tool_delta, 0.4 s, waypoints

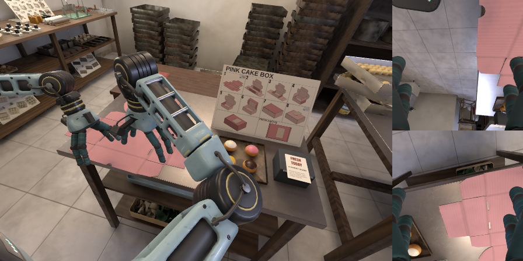R -110 395 376, 0 100 0, -89 0 45, 112, tips 19 -66 131, 19 66 131, -19 66 131, -19 -66 131. L -277 471 423, 39 88 -27, 38 11 92, 112, tips 19 66 131, 19 -66 131, -19 -66 131, -19 66 131. Base. Camera 1447, 5 66 75, 100 -8 0

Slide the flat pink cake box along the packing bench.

R500500500500500500500 L547539443478555515500m500500500 B500500500
